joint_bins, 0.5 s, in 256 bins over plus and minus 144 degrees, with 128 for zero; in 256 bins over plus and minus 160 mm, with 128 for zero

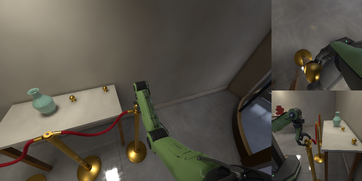R joints 35 1 79 -114 143, 600 -176 942, 50 34 -80, -64 -48 -60, 51, tips 15 12 125, 24 77 125, 6 78 125, -11 42 56. Torso joints 785. Base. Camera 130 -23 1547, 71 -21 -67, -28 -96 0

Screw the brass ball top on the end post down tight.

134 130 118 132 73 154 128 129 128 128 131 128 128 130 128 128 127 135 128 128 128 128
